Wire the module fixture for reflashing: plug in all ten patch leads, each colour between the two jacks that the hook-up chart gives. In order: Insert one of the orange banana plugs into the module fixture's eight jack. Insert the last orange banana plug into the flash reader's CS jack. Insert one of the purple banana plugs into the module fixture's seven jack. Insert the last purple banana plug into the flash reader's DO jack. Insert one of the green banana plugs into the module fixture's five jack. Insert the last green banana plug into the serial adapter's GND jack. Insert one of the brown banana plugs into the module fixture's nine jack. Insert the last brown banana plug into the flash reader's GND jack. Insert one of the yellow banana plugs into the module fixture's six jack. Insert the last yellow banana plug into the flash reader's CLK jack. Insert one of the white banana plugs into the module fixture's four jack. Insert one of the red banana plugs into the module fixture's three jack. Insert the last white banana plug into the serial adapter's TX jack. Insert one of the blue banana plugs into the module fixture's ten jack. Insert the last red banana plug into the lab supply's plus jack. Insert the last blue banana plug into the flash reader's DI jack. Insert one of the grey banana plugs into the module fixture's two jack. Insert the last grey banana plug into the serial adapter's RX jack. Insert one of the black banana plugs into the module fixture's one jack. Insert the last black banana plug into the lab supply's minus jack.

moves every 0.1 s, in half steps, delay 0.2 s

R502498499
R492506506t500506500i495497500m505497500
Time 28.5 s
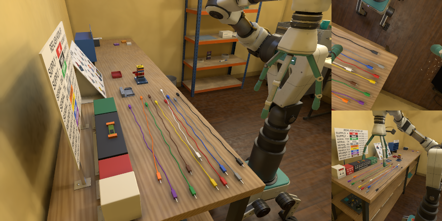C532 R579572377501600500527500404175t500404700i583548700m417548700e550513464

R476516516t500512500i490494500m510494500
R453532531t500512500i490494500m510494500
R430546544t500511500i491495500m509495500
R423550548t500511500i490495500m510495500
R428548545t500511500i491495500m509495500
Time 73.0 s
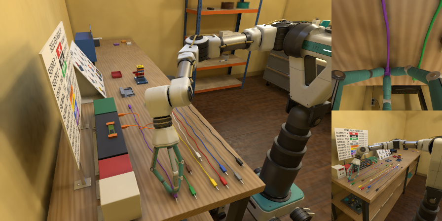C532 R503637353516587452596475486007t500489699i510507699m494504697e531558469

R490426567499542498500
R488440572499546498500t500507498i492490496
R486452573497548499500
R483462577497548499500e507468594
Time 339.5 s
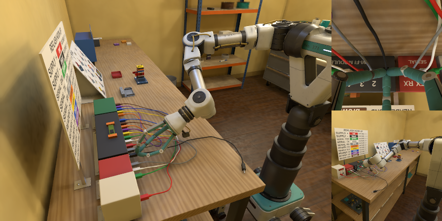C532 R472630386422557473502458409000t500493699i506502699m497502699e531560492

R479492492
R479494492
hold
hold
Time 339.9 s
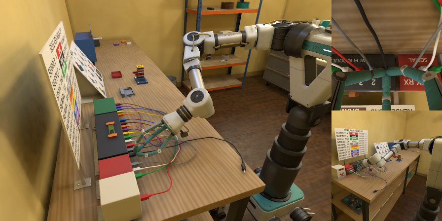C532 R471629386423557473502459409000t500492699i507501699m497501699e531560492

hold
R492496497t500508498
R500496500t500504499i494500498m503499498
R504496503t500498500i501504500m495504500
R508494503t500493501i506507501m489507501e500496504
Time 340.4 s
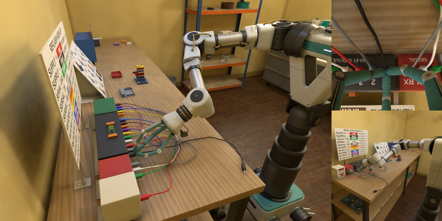C532 R471629386423557473501459409000t500491699i507501699m497501699e530559491

R520478504t500492501i508507501
R537460502500498500500
R563442503504490494500i502501500
R586436503508480485500e500440538
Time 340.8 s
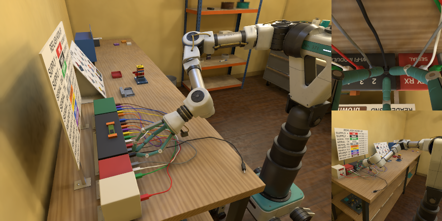C532 R471628386422556473502458409016t500485700i512507700m488507699e530559492

R601442503511470477500
R608452499514464473500
R610464499516462473500
R614470497517460474500e508440536
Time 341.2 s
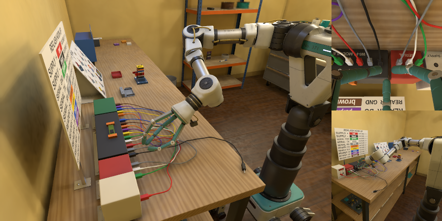C532 R483620386428562468507461408020t500483700i514508700m486508700e530551497

R619478494517458476500e508444525
R624484494517456479500e509444523
R628490494517454481500
R630494494516454483500
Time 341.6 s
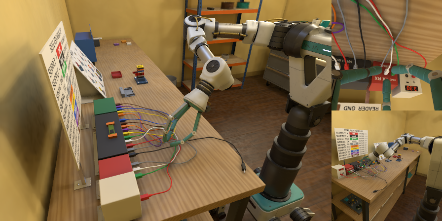C532 R502615385446574460522467408020t500483700i514508700m486508700e531542503

R632500493515454486500
R635506491515452489500
R638514492512450492500e500482487
R638520492510450493500
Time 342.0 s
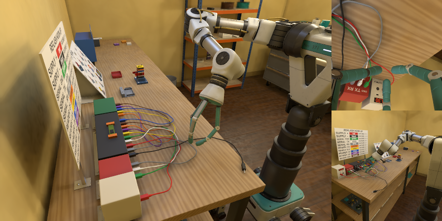C532 R524615384464582455542472414020t500483700i514508700m486508700e532535503

R638528492507450497500
R635538491505452497500
R629554492504460498500
R616566491502470499500
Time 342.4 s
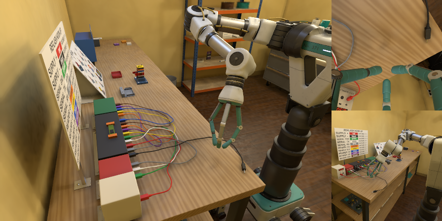C532 R546618383479586452563474427020t500483700i514508700m486508700e532533500

R588568494e490560460
R557562495e493554472
R528542498e498538490
R513522498e499524503
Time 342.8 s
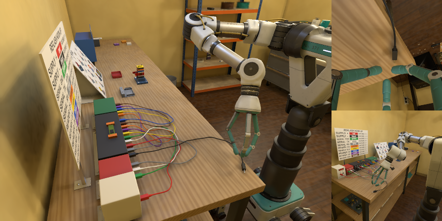C532 R566628381489586451576475440020t500483700i514508700m486508700e530541493

Re500512509
hold
hold
hold
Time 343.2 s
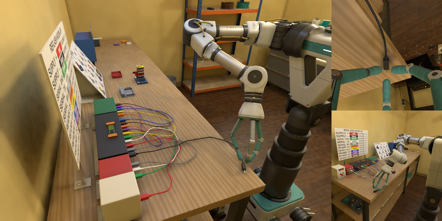C532 R569633381490586451576475440020t500483700i514508700m486508700e530546490

R501510497502498499500
R501520497
R499528498502498499500
R499526498
R502524499
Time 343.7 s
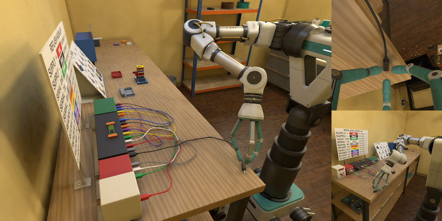C532 R569635381490587451577475441020t500483700i514508700m486508700e530547490

R502520499
hold
hold
hold
